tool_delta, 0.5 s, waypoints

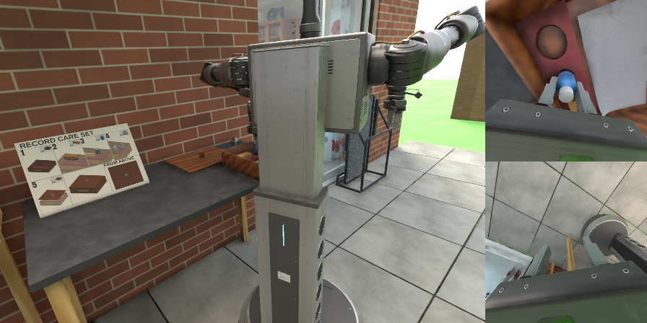R 672 309 1193, 0 100 0, -13 0 -99, 62. L 49 422 1361, 0 100 0, 11 0 -99, 34. Base. Camera 491, -2 35 94, 100 7 0

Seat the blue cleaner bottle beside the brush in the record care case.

R500500500 L499500506500500500490 B500500500
